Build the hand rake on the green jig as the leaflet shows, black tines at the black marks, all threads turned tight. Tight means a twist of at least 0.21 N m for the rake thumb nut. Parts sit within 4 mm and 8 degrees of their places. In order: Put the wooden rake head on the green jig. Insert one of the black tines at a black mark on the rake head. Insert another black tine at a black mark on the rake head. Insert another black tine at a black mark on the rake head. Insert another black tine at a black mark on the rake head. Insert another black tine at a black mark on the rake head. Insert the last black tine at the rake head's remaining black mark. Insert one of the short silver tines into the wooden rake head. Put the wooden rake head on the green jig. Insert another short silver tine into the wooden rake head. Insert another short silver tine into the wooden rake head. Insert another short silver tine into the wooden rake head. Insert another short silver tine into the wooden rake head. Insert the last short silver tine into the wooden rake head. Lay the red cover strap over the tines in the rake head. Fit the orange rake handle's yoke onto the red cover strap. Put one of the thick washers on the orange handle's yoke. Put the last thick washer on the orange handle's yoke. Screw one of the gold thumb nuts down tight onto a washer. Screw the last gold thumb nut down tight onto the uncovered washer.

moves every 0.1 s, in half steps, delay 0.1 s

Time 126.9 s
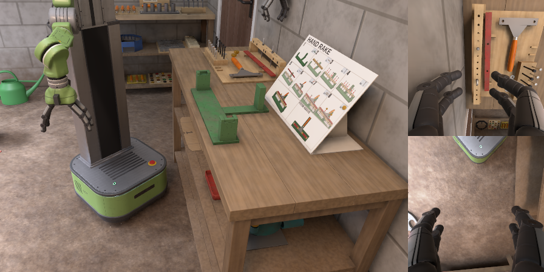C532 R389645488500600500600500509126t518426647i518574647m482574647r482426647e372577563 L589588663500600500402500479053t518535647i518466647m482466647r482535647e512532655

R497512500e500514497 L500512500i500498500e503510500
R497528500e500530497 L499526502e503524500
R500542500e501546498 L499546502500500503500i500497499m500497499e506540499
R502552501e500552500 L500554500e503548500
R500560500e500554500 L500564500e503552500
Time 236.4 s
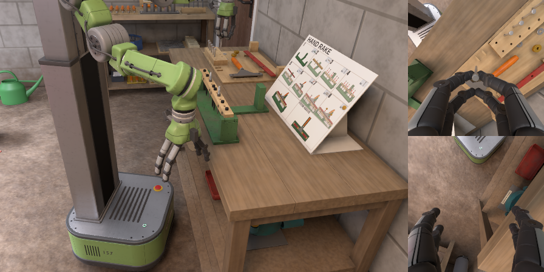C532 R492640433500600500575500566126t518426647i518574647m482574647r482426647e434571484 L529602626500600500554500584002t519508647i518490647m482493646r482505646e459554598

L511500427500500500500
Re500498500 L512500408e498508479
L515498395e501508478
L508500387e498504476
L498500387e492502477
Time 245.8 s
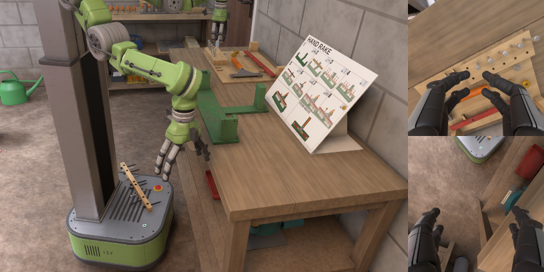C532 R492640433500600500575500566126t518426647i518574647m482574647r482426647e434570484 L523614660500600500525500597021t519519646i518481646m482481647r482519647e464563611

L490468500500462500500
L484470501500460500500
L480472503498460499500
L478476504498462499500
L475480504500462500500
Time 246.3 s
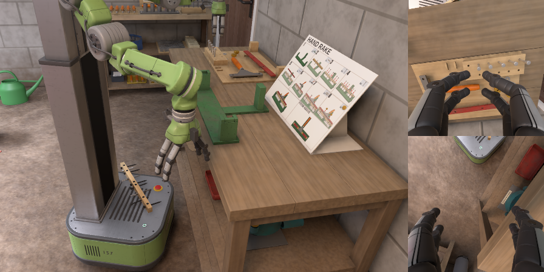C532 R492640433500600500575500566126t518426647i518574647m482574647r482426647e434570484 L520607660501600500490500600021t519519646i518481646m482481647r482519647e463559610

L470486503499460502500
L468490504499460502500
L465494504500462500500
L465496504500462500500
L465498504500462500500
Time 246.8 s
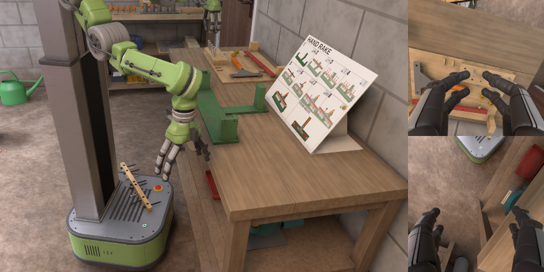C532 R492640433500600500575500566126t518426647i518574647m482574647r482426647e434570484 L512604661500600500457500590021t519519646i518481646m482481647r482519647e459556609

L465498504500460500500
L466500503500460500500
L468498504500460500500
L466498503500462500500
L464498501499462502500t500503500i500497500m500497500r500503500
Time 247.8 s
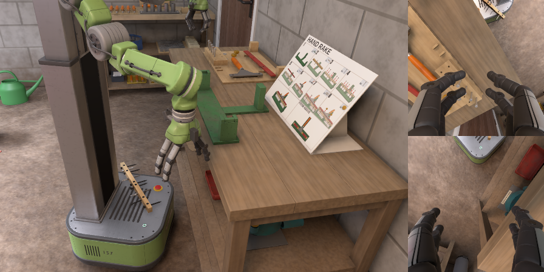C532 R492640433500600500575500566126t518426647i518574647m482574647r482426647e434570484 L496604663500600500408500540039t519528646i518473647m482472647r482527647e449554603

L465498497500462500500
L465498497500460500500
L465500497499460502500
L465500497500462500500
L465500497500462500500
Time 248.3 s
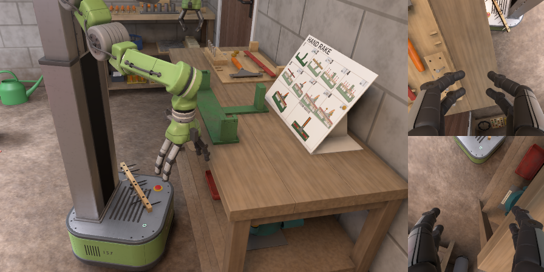C532 R492640433500600500575500566126t518426647i518574647m482574647r482426647e434570484 L487604662500600500400500505040t519528646i518472647m482472647r482528647e445552599

L466498495500460500500
L466498495499460502500
L466498495500462500500
L466500495500462500500
L466500495500460500500
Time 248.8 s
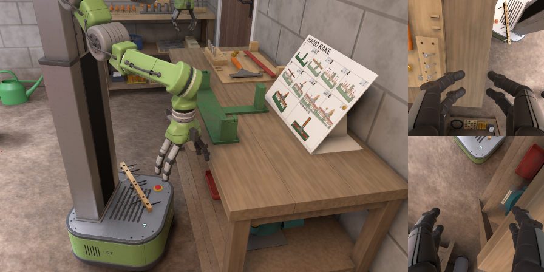C532 R492640433500600500575500566126t518426647i518574647m482574647r482426647e434570484 L479604661501600500404501470040t519528646i518472647m482472647r482528647e442552595

L465498497500460500500
L465498497500462500500
L466500495499462502500
L468500497499462502500
L466500495500460500500
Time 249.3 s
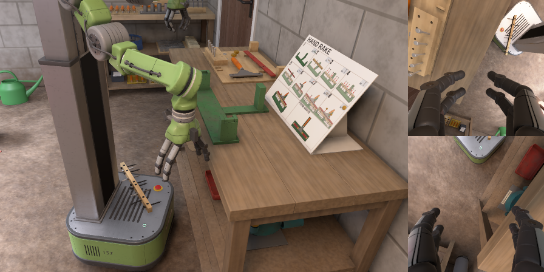C532 R492640433500600500575500566126t518426647i518574647m482574647r482426647e434570484 L470604660500600500421500439040t519528646i518472647m482472647r482528647e439553591

L465500497500460500500
L466500495500462500500
L466498495499462502500
L466498495500462503500
L467500498502460501500
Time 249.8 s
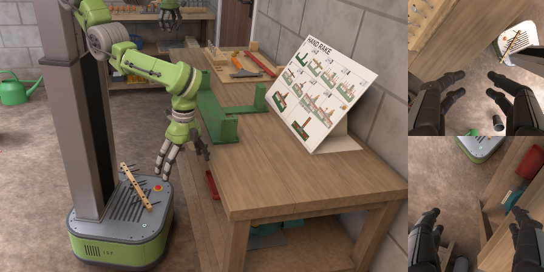C532 R492640433500600500575500566126t518426647i518574647m482574647r482426647e434570484 L462604659500600500447500415040t519528646i518472647m482472647r482528647e437553587

L467500498500460500500
L466500495500462500500
L466500495500462500500
L471500496500468500500
L480500498500474500500
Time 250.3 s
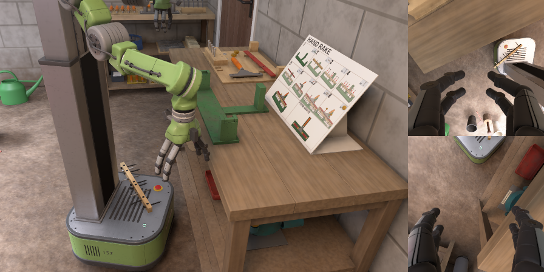C532 R492640433500600500575500566126t518426647i518574647m482574647r482426647e434570484 L453604658500600500479500402040t519528646i518472647m482472647r482528647e437553584

L488500499500486500500
L494500501
hold
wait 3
L500502500
hold
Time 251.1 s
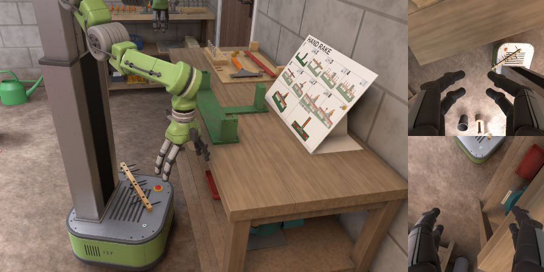C532 R492640433500600500575500566126t518426647i518574647m482574647r482426647e434570484 L451604658500600500488500401040t519528646i518472647m482472647r482528647e437553583

hold
hold
R481498496e500498500 L492512501499504502500e500520503
R461498492 L483528503499508502500
R447500491 L475546504499514502500
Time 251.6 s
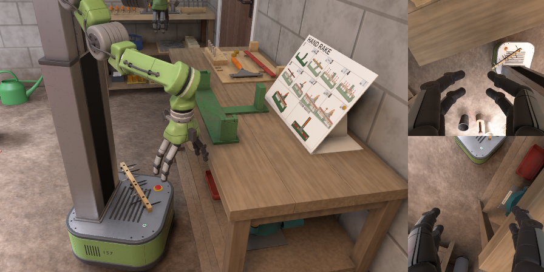C532 R489640432500600500575500566126t518426647i518574647m482574647r482426647e434570484 L451606658500600500486500401040t519528646i518472647m482472647r482528647e437554583

R445500490 L468560504500520503500
R448500490 L462578502500526503500
R454500492 L460588501500530503500
R466500493 L461594496500532503500
R476500495 L461596492501532506500
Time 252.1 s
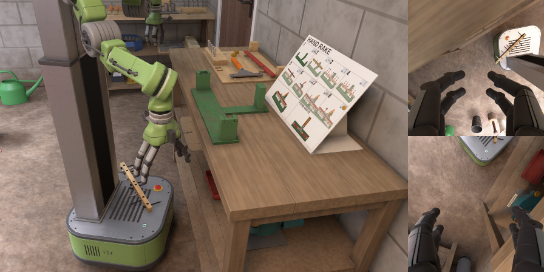C532 R477640430501600500575499566126t518426647i518574647m482574647r482426647e428570488 L442624658498600500466499406040t519528646i518472647m482472647r482528647e437563582

R487500498 L465596484501532506500
L470594480501534506500
L478592476502534504500
L487592471502532504500
L496590465499532504500
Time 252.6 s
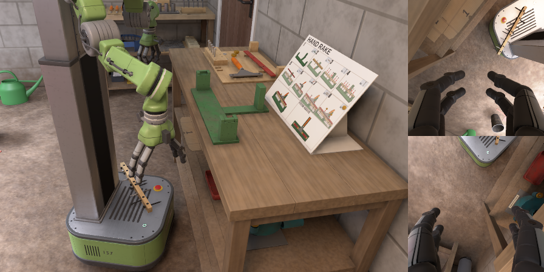C532 R474640429500600500575500566126t518426647i518574647m482574647r482426647e427569490 L434649654494600501440497420040t519528646i518472647m482472647r482528647e438572579

L504588461499532504500
L508586454502532504500
L508580449502532504500
L508574444500530503500
L512568439500526503500
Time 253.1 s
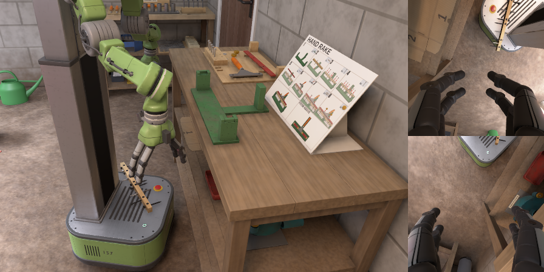C532 R474640429500600500575500566126t518426647i518574647m482574647r482426647e427569489 L435671643491600503420494441040t519528646i518472647m482472647r482528647e437576572

L513564431500516503500
L513560421
L509556415
L501552414
L491544417
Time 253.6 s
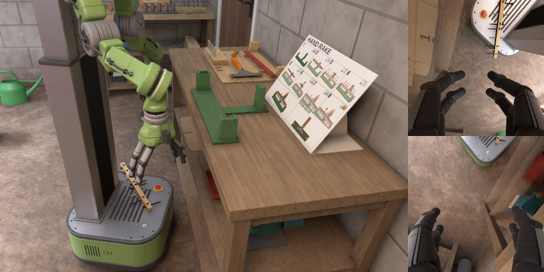C532 R474640429500600500575500566126t518426647i518574647m482574647r482426647e427569489 L438687623489599504414492449040t519528646i518472647m482472647r482528647e433577564

L486536421
L483530421
L481528420
L481526417
L479522416
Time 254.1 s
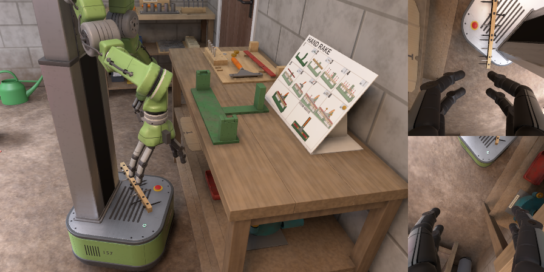C532 R474640429500600500575500566126t518426647i518574647m482574647r482426647e427569489 L434696602489599504414493449040t519528646i518472647m482472647r482528647e429575554

L477520412
L475518408
L475514408
L474512410
L476510421
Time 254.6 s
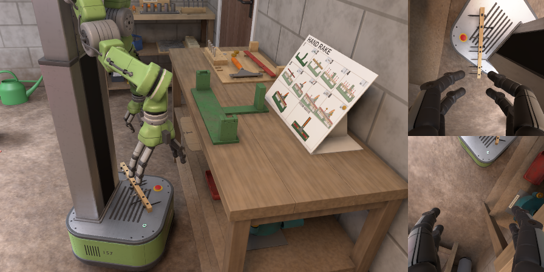C532 R474640429500600500575500566126t518426647i518574647m482574647r482426647e427569489 L428701579490599504414493449040t519528646i518472647m482472647r482528647e427570544

L480506436
L486502458
L492502474
L495502489
hold
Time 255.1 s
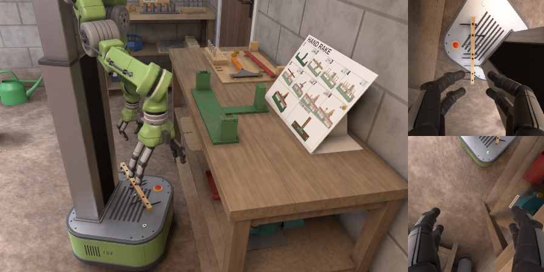C532 R474640429500600500575500566126t518426647i518574647m482574647r482426647e427569489 L424702566490599504414493449040t519528646i518472647m482472647r482528647e424567539

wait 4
R500498503 L500500503
hold
hold
L502500501
hold
hold
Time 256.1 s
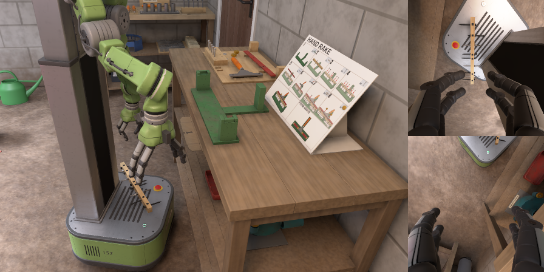C532 R474640429500600500575500566126t518426647i518574647m482574647r482426647e427569489 L424702566490599504414493449040t519528646i518472647m482472647r482528647e424568539

R500504500 L499506502
R499514502e503514500 L499516502e495516496
R500526503e500530500 L499528502e493530493
R499538504e500542500 L500538503e496540495
R502544501e500550500 L500546500e498546496
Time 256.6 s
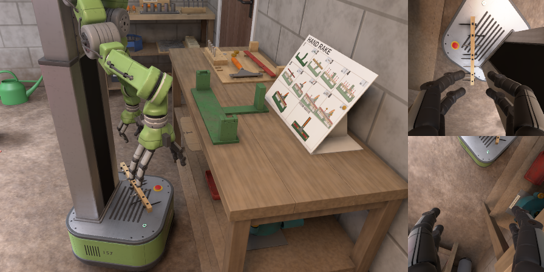C532 R474643429500600500575500566126t518426647i518574647m482574647r482426647e427572489 L424706566490599504414493449040t519528646i518472647m482472647r482528647e424571539

R499556502e500556500 L500556500e499556502
R500562500e501556498 L500564503e501562508
R499558502e500552500 L500560503e501556508
R499550502e500548500 L502550501e500550503
R499544502e500546500 L500544500e498544499
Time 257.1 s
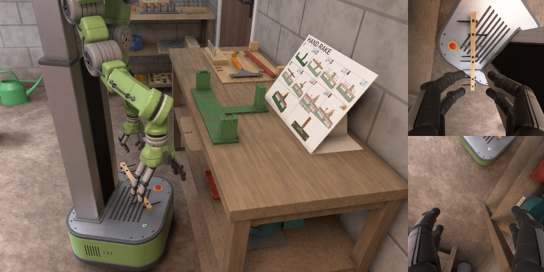C532 R474658429500600500575500566126t518426647i518574647m482574647r482426647e427586489 L424720566490599504414493449040t519528646i518472647m482472647r482528647e424585540

R500544503e500546500 L500544500e497544500
R500544503e500546500 L499546502e499546502
R500542500e500544500 L500546500e497546500
R500542500e500544500 L500544500e498544499
R499542502e500544500 L500542500e498542499
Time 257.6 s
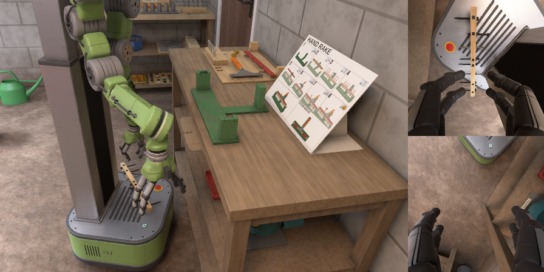C532 R475670429500600500575500566126t518426647i518574647m482574647r482426647e427598489 L424732566490599504414493449040t519528646i518472647m482472647r482528647e424597540

R500542503e500544500 L499544502e497544500
R499542502e500546500 L499544502e498544499
R499544502e500546500 L500544500e498544499
R499542502e500544500 L502544501e500544500
R502540501e500544500 L502542501e498542499
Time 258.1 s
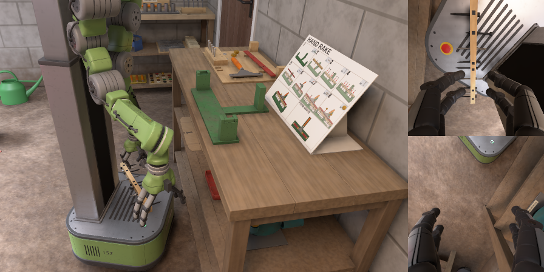C532 R474681429500600500575500566126t518426647i518574647m482574647r482426647e427610489 L424744566490599504414493449040t519528646i518472647m482472647r482528647e424609539

R502534501e500542500 L500534500e496538492
R499524502e500532500 L500524500e494526491
R499510502e500516500 L499512502
hold
hold
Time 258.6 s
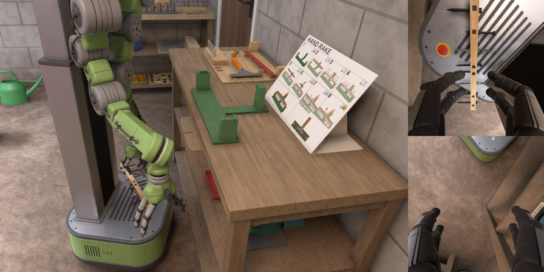C532 R474689429500600500575500566126t518426647i518574647m482574647r482426647e427619489 L424751566490599504414493449040t519528646i518472647m482472647r482528647e424617538

hold
hold
R499500484
R497500463
R497498443
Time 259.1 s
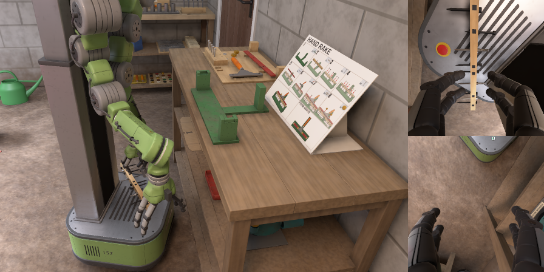C532 R474689428500600500575500566126t518426647i518574647m482574647r482426647e428618489 L424751566490599504414493449040t519528646i518472647m482472647r482528647e424617538

R495500432
R495500425
R496498428
R497498443
R497498460
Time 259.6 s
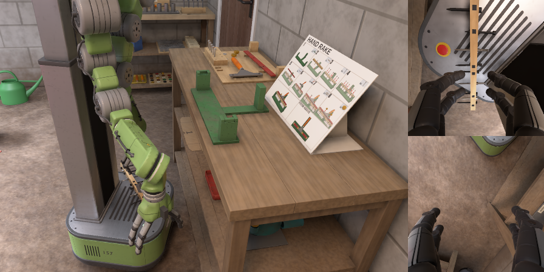C532 R473689411500600501575499566126t518426647i518574647m482574647r482426647e434618476 L424751566490599504414493449040t519528646i518472647m482472647r482528647e424617538

R496498475
R498496482
hold
R500500497
hold
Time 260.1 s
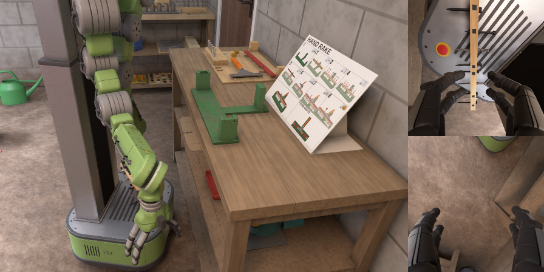C532 R473689404500600501575500566126t518426647i518574647m482574647r482426647e437617471 L424751566490599504414493449040t519528646i518472647m482472647r482528647e424617538

hold
hold
R499508502e500506500 L500510500e500508500
R499524502e500522500 L500526500e499524502
R499540502e500538500 L502542501e499540504
R499550502e501544498 L500552503e501550508
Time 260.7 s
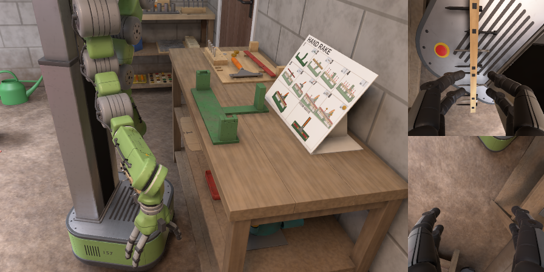C532 R473692404500600500575500566126t518426647i518574647m482574647r482426647e437619471 L424755565490599504414493449040t519528646i518472647m482472647r482528647e424619539

R500550503e501544498 L500550503e501548506
R500544503e500544500 L500544500e499544502
R500538500e500542500 L498540499e497540498
R500538500e500542500 L500540500e497540498
R499532502e500540500 L500534500e497538493
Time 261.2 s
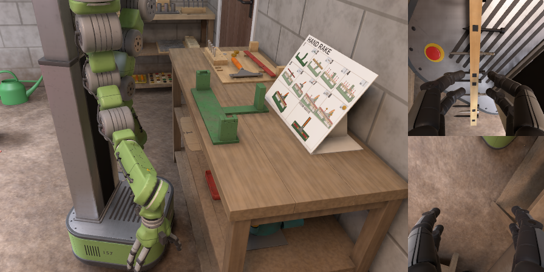C532 R473705403500600500575500566126t518426647i518574647m482574647r482426647e437631471 L424767566490599504414493449040t519528646i518472647m482472647r482528647e424631540

R499520502e499532502 L502522501e497524490
hold
hold
hold
hold
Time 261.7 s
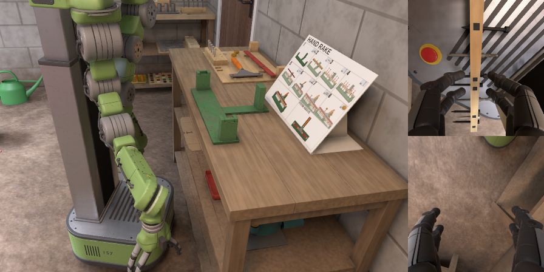C532 R473708403500600500575500566126t518426647i518574647m482574647r482426647e437637471 L424771566490599504414493449040t519528646i518472647m482472647r482528647e424636538

hold
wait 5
L499512502499500502500
L499524502t500497500i500503500m500503500r500497500
L499528502499500502500t500496500i500506499m500506499r500493499
L500524500499500502500t500486496i500520494m500520494r500480494
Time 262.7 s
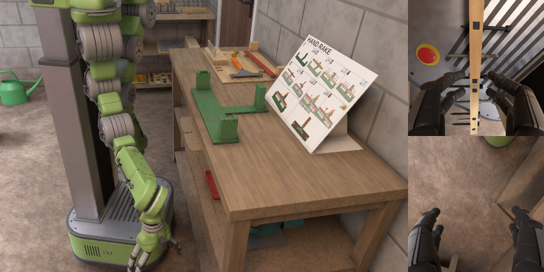C532 R473708403500600500575500566126t518426647i518574647m482574647r482426647e437637471 L424773566489599503414492449040t519528646i518472647m482472647r482528647e425638540

L500520500499500502500t500497499i500504499m500505499r500495499
L500518503t500502501i500496501m500496501r500504501
L498516499t500507502i500491503m500489503r500511503
L500516500r500508502
L499510502i500498501m500497501r500503501
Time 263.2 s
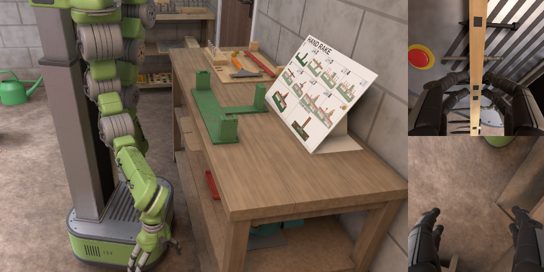C532 R473709403500600500575500566126t518426647i518574647m482574647r482426647e437637471 L424779566488599503415491449031t519524646i518477646m482477646r482522646e427642545

hold
L500500500m500501500
Lt500498500i500503500m500503500r500497500
Lt500492501i500509500m500509500r500491500
Lt500489500i500512500m500512500r500488500
